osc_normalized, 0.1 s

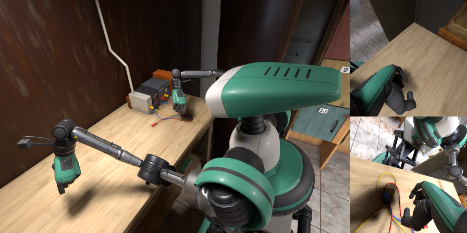R 513 -242 58, 20 8 -98, -77 62 -11, 15, tips 18 26 107, 17 68 108, 6 43 75, -10 40 66, -21 39 60. L 638 407 123, 58 17 -79, 77 -44 47, 15, tips 17 -26 107, 17 -68 108, 6 -43 74, -10 -40 66, -21 -39 60. Base. Camera 48 479 678, 45 -65 -61, -85 -53 -6

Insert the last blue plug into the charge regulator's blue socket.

[-0.007, -0.021, -0.008, -0.045, 0.108, -0.137, 0.68, 0.000, 0.000, 0.000, 0.000, 0.000, 0.000, 0.000, 0.000, 0.000, 0.000, 0.000, 0.000, 0.000, 0.000, 0.000, 0.000, 0.000, 0.000, 0.000, 0.000, 0.000, 0.69, 0.000, 0.000, 0.000, 0.000, 0.000, 0.000, 0.000, 0.000, 0.000, 0.000, 0.000, 0.000, 0.000, 0.000, 0.000, 0.000, 0.000, 0.000]
